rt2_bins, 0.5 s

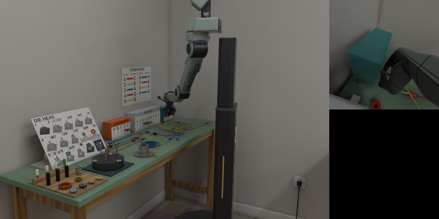R 463 -649 42, 32 -10 -94, -30 -95 0, 2, tips 22 40 129, 24 69 132, 8 54 76, -14 52 68. Base. Camera -265 1932 586, 28 -95 -18, -96 -28 0

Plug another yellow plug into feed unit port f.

0 127 128 128 128 128 128 229 128 124 127 127 135 127 128 127 135 129 125 136 128 128 128
